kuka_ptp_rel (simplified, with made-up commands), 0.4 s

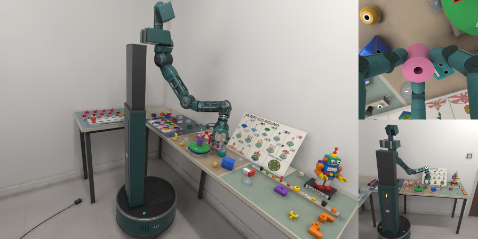R joints 54 34 67 -40 -94 -103, 315 -442 911, 0 0 -100, 72 69 0, 31, tips 0 -23 151, 20 11 151, -22 13 151. Torso joints 753. Base. Camera -388 -1226 1391, 44 84 -32, 90 -43 9

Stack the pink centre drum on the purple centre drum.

PTP_REL {A1 0.02, A2 0.01, A3 0.33, A4 0.00, A5 -0.25, A6 -0.24}
GRIP(15.9)
SET_torso({t1 34.8})
